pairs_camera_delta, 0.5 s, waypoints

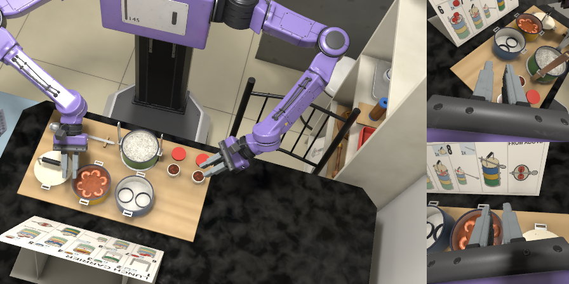R -433 96 1625, -7 99 16, -99 -5 -11, 19. L -21 82 1601, -83 47 30, -36 -86 36, 19. Base. Camera 2426, 12 -43 -89

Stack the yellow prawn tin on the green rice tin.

R: position x=-9 y=+27 z=+59 rotation rx=+0.0 ry=-0.4 rz=+0.2 | L: position x=+0 y=+0 z=+0 | base forward=+0 left=+0 turn_left=+0.0
